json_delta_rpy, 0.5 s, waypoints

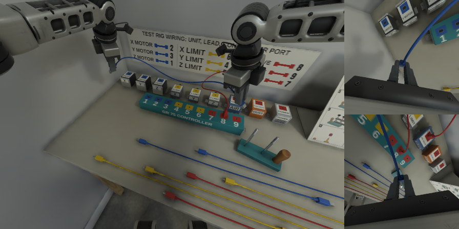R 446 -214 193, 1 -27 -96, 66 -72 20, 14. L 641 243 193, 21 22 -95, -83 -47 -29, 14. Base. Head 0 48. Camera 119 0 482, 67 0 -74, 0 -100 0

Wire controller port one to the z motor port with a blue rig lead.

{"right": {"position": {"x": 132.9, "y": -21.5, "z": 28.0}, "rotation": {"roll": 3.4, "pitch": -8.2, "yaw": -9.7}, "grip": 0.00}, "left": {"position": {"x": 24.6, "y": -64.7, "z": 30.2}, "rotation": {"roll": -14.2, "pitch": -6.5, "yaw": 11.1}, "grip": 0.00}}
